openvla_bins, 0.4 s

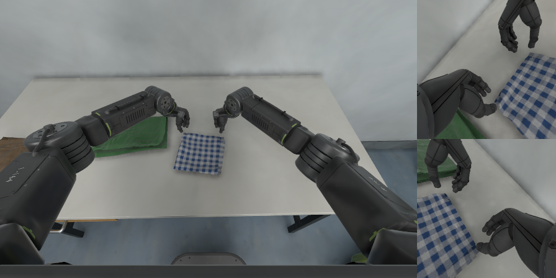R 44 -45 773, -7 77 63, -33 -62 71, 24, tips 12 21 105, 17 57 105, 3 58 105, -11 58 102, -23 60 92. L -102 -47 775, 5 78 63, -41 59 -69, 24, tips 13 -21 104, 17 -58 105, 3 -58 106, -11 -58 102, -23 -60 92. Base. Head 0 54. Camera 1454, 0 -58 -81

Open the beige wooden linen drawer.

133 121 106 141 128 135 80 128 127 128 128 128 128 128 128 128 128 129 128 128 128 128 122 119 106 142 128 121 80 128 128 128 128 128 128 128 128 128 128 127 128 128 128 128 128 128 128 128 128
